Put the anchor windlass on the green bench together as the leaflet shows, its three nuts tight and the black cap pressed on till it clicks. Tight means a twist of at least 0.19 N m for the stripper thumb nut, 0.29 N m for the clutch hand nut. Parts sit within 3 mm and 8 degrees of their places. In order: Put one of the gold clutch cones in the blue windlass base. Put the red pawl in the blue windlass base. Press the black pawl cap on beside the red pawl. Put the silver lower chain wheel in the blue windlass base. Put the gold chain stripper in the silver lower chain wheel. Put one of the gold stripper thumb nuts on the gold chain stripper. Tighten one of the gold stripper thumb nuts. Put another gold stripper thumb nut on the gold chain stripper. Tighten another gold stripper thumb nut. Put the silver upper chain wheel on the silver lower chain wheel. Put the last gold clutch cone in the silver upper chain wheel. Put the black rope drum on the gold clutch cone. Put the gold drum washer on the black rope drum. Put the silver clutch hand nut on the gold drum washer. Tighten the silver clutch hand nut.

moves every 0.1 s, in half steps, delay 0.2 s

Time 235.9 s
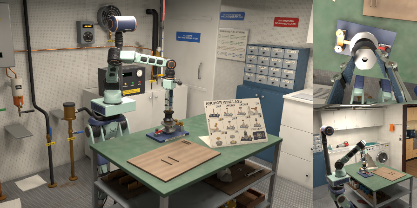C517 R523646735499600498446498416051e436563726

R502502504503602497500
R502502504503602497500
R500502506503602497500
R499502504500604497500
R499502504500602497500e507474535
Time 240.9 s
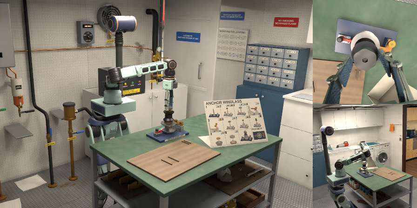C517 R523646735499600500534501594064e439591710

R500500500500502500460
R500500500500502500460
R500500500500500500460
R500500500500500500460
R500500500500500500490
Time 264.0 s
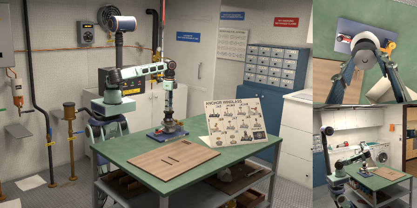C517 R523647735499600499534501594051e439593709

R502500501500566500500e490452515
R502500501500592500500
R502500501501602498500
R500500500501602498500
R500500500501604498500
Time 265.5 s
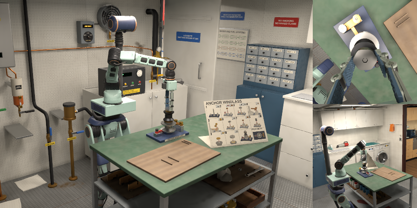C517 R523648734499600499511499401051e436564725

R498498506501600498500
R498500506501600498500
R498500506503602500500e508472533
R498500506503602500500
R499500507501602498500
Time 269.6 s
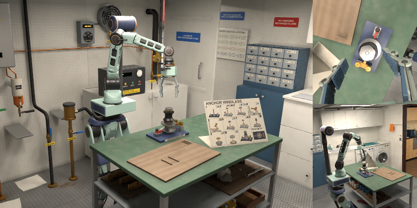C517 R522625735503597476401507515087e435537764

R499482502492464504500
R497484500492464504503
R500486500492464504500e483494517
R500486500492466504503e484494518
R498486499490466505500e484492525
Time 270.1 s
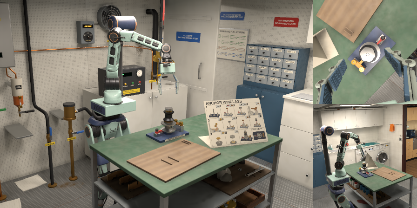C517 R522621735509595471402504483094e431535770

R499486502490464502500e480492520
R496478505492464501500e470494511
R489472504492466501503e457500495
R486480507493466499500
R484492510494464495500
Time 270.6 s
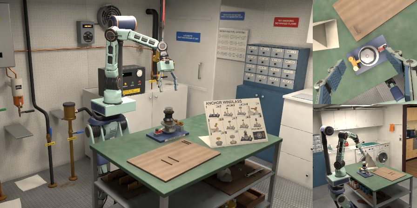C517 R521616736517593468413499451100e423533773

R484496510494464495500
R482496509494464495500
R487498510495464493500
R485498508495466493500
R485500508495470496500
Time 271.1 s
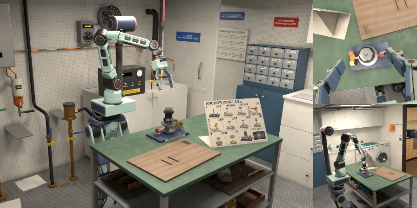C517 R516615739535590472438500422100e405540758

R488500508497474497500e464524475
R493500505498486499500e479512487
hold
R502500501500500500500
hold
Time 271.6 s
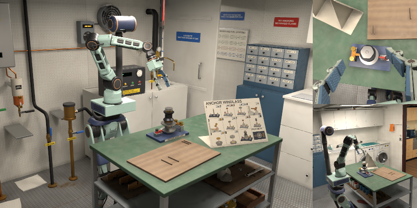C517 R514615740540588476450499413100e397545752

hold
hold
hold
hold
hold
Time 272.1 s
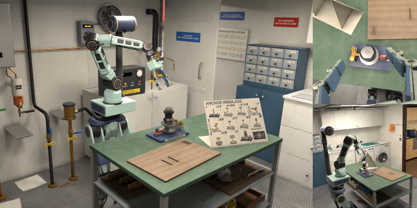C517 R514615740540588476450499413100e397545752

hold
hold
hold
hold
hold
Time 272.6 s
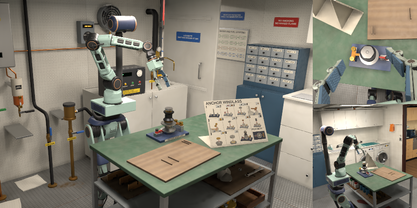C517 R514615740540588476450499413100e397545752

done
